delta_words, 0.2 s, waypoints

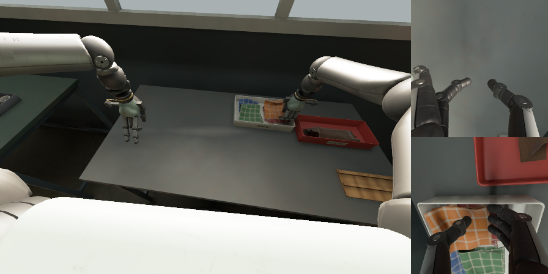R 451 576 543, 3 98 18, -13 18 -98, 30, tips 0 -24 145, 23 23 147, 0 23 147, -23 22 146. L -294 488 401, 0 100 1, 13 -1 99, 30, tips 0 25 145, 23 -95 136, 0 -23 147, -23 -102 129. Base. Head 5 56. Camera 1443, 0 83 55, 100 0 0

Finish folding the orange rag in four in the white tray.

R left 1 up 12 away 4 tipaway 0 close 3t500502500i500499500m500498500r500499500 L right 0 open 1t500500500i500496496m500500500r500500500 B500500500
